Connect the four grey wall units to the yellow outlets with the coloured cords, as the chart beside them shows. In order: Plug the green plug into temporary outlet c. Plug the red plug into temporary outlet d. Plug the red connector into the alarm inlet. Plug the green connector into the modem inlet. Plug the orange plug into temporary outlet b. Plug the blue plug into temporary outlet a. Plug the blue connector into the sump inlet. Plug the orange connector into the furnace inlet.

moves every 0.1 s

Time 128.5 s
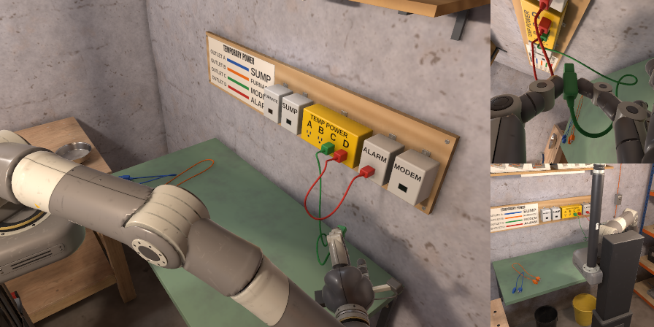C534 R555654395511498599534594498011t500479675i530595676m500513677r470595677e472598351

R522474497500511514500
R521471500500512514500
R523469503501511514500
R526470505501511514500
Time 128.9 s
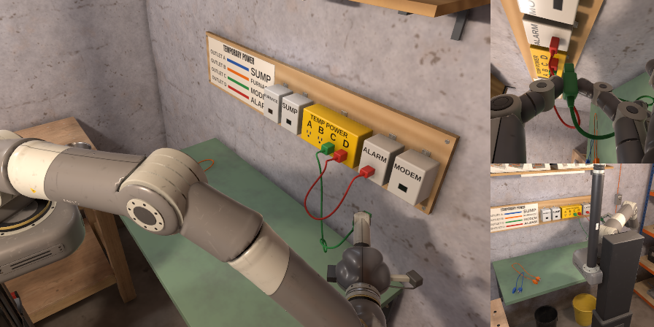C534 R566641395526501596513599496011t500479675i530595676m500513677r470595677e472584354

R529474511500509511500
R529479518500505507500
R526486519500503503500
R520493515
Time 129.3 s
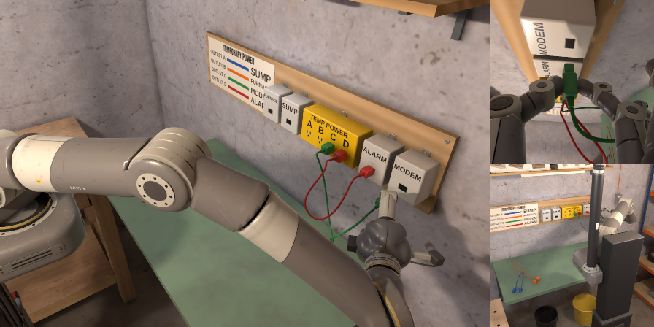C534 R578633402533503594503600495011t500479675i530595676m500513677r470595677e474579361

R511497508
hold
Rt500526488i500498500m500462478r500499500
Rt500520491i500496502m500469484r500497501
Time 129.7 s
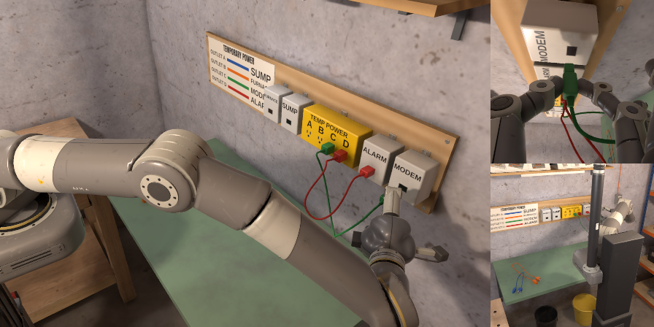C534 R579633403533503594503600495011t500479675i530594677m500513677r470594677e475581362

R500500501t500515494i500495502m500477489r500496501
Rt500513495i500498501m500480491
Ri500500499r500500499
Rt500514495i500503499r500502499
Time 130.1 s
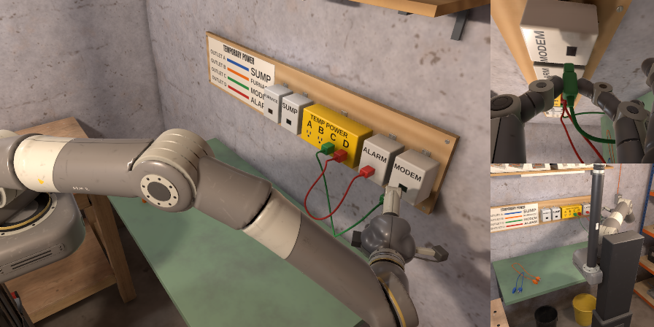C534 R580633404533503594504600495012t500478675i530591678m500514677r470591677e475581362

hold
R500500500
Ri500501499r500502500
hold
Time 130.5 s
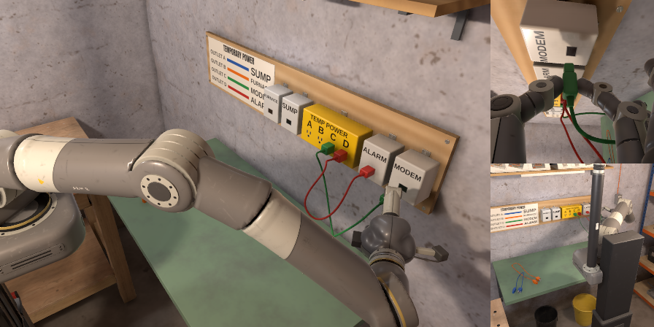C534 R580633404533503594504600495012t500478675i530594677m500514677r470594677e475581362

hold
hold
hold
hold
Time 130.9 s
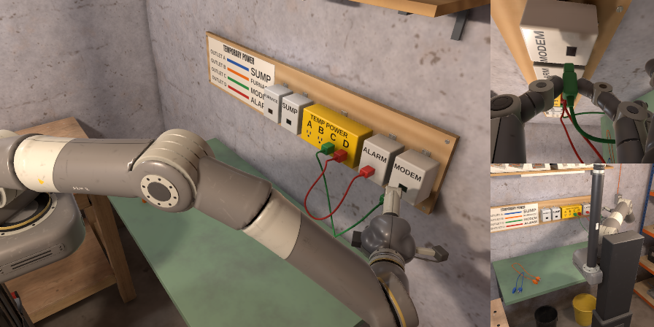C534 R580633404533503594504600495012t500478675i530594676m500514677r470595677e475581362

hold
hold
R502500501499500501500
R503499502498500502500
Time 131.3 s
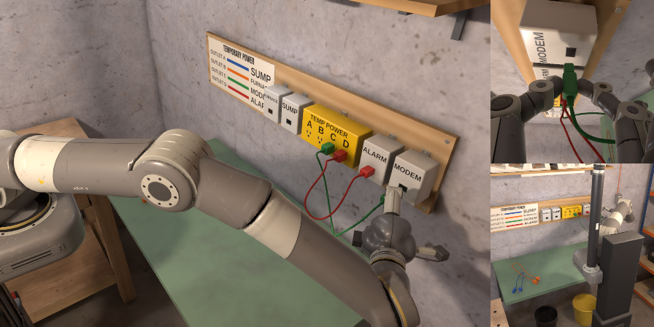C534 R580633404533505594503600494012t500478675i530594676m500514677r470595677e475581363

R504499503498499502500
R504500503498499502500
R503500503498500503500
R503499503
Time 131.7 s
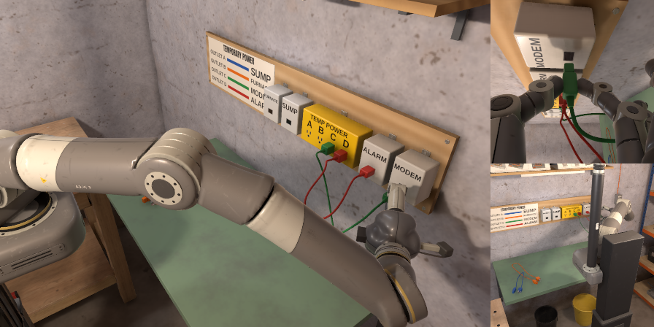C534 R582633405532508594499600492012t500478675i530594676m500514677r470595677e475581364

R503499503499500502500
R504500503498500502500
R505499502498500502500
R504499502499500502500
